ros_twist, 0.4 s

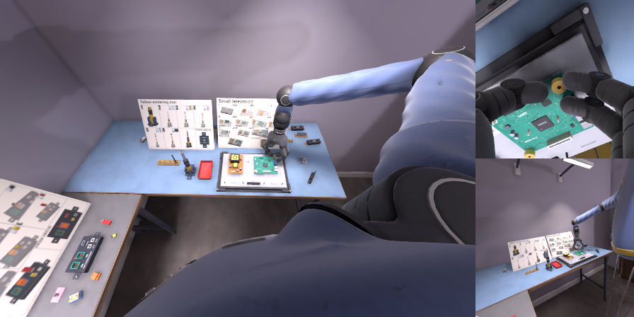R 554 -434 829, -14 5 -99, -84 -54 8, 13, tips 0 -18 159, 15 17 160, -15 17 160. Base. Head -22 54. Camera 123 -36 1576, 54 -22 -81, -37 -93 0

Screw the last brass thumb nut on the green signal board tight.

twist: {linear: {x: -0.008, y: 0.003, z: 0.001}, angular: {x: 0.26, y: -0.10, z: 1.76}}
gripper: {position: 0.013}
thumb: {thumb_x: 0.000, thumb_y: 0.000, thumb_z: 0.000}
index: {index_x: 0.000, index_y: 0.000, index_z: 0.000}
middle: {middle_x: 0.000, middle_y: 0.000, middle_z: 0.000}
cmd_vel: {linear: {x: 0.000, y: 0.000}, angular: {z: 0.000}}
head: {pan: 0.00, tilt: 0.00}
